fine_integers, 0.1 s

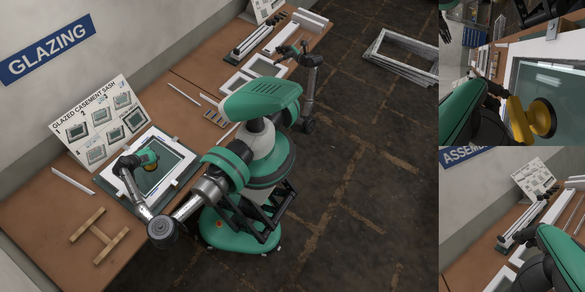R 253 -526 303, 78 35 -52, 41 -91 0, 96, tips 15 -12 123, 21 106 124, 4 106 125, -13 107 122, -28 104 102. L 428 280 111, 47 -28 -84, 50 87 -1, 53, tips 15 -1 125, 17 -94 127, 6 -45 62, -10 -43 56, -22 -42 51. Base. Camera -185 644 1263, 29 -46 -84, -80 -60 5
25334,-52639,30304,-25165,-5460,-14122,9600,1493,-1203,12306,2112,10564,12424,394,10632,12532,-1256,10668,12163,-2814,10436,10223,42803,28034,11139,6647,24927,-2132,5348,1500,-95,12548,1721,-9359,12711,604,-4526,6232,-989,-4288,5603,-2194,-4209,5078,0,0,0

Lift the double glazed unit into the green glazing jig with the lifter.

25274,-52663,30312,-25160,-5458,-14139,9600,1492,-1200,12307,2112,10562,12425,393,10631,12533,-1256,10666,12164,-2814,10435,10224,42680,28037,11806,6685,24904,-2042,3848,1396,-4491,12047,1757,-5296,12413,606,-4489,6270,-1006,-4271,5594,-2160,-4211,5067,-8,-13,-1
